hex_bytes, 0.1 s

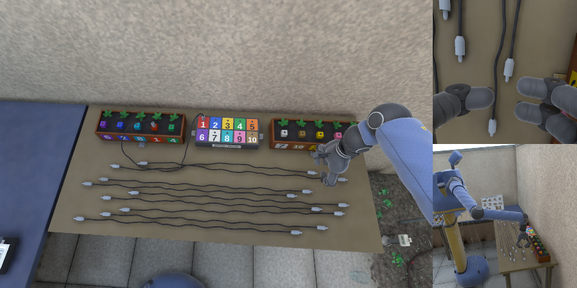R 389 855 273, 1 100 -1, 5 1 100, 22, tips 0 -23 159, 15 22 160, -15 22 160. Base. Camera 927, -1 91 41, 100 1 0

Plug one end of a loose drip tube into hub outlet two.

85880F86F84D8027F2DA48008008008008008008008008008007FF802
